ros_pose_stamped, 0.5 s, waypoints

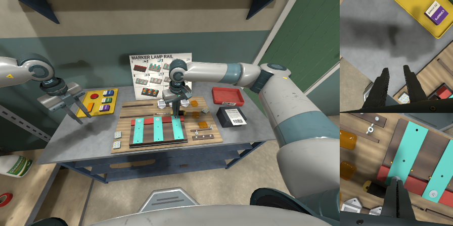R 546 -86 93, 0 0 -100, -23 97 0, 2. L 517 368 148, 0 0 -100, 78 -62 0, 33. Base. Camera 133 -7 581, 65 -7 -76, -11 -99 0
right_pose: {position: {x: 0.5456, y: -0.0859, z: 0.0930}, orientation: {x: -0.114, y: 0.993, z: 0.001, w: 0.001}}
right_gripper: {position: 0.0018}
left_pose: {position: {x: 0.5173, y: 0.3683, z: 0.1477}, orientation: {x: -0.900, y: -0.436, z: 0.001, w: 0.000}}
left_gripper: {position: 0.0330}
base: {forward: 0.0000, left: 0.0000, turn_left: 0.000}

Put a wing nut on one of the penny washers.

right_pose: {position: {x: 0.5452, y: -0.0869, z: 0.0901}, orientation: {x: -0.114, y: 0.994, z: 0.001, w: 0.001}}
right_gripper: {position: 0.0000}
